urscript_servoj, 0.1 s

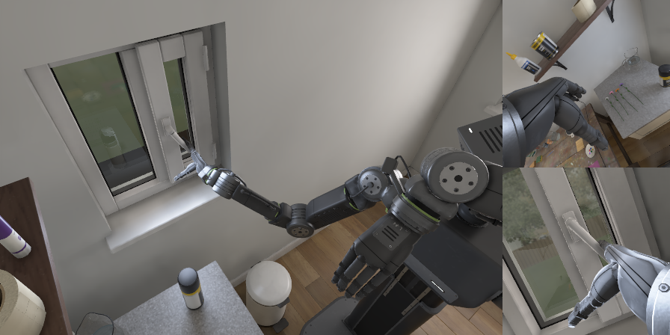R joints 24 23 36 94 -44 -48 101, 473 -691 388, 75 -61 -27, -52 -78 34, 81, tips 5 -16 100, 23 122 79, 3 128 86, -14 125 77, -32 105 69. L joints 163 7 -115 85 -51 77 -115, 400 -43 647, 0 0 -100, -100 0 0, 81, tips 13 10 103, 18 -89 104, 3 -90 105, -11 -90 102, -24 -88 86. Torso joints 892. Camera 689 48 1120, -40 -57 -72, -82 57 2
servoj([0.4163, 0.4005, 0.6331, 1.6371, -0.7753, -0.8399, 1.7567]) # right
rq_move(0) # right
set_thumb([0.005, -0.016, 0.100]) # right
set_index([0.023, 0.122, 0.079]) # right
set_middle([0.003, 0.128, 0.086]) # right
set_ring([-0.014, 0.125, 0.077]) # right
set_little([-0.032, 0.105, 0.069]) # right
servoj([2.8488, 0.1211, -2.0125, 1.4772, -0.8921, 1.3462, -2.0080]) # left
rq_move(0) # left
set_thumb([0.013, 0.010, 0.103]) # left
set_index([0.018, -0.089, 0.104]) # left
set_middle([0.003, -0.090, 0.105]) # left
set_ring([-0.011, -0.090, 0.102]) # left
set_little([-0.024, -0.088, 0.086]) # left
set_torso([0.892])

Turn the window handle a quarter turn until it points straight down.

servoj([0.5341, 0.3616, 0.6286, 1.5163, -0.8163, -0.7523, 1.9555]) # right
set_index([0.028, 0.115, 0.088]) # right
set_middle([0.005, 0.128, 0.086]) # right
set_ring([-0.016, 0.122, 0.081]) # right
set_little([-0.029, 0.099, 0.076]) # right
servoj([2.8479, 0.1204, -2.0127, 1.4744, -0.8920, 1.3473, -2.0097]) # left
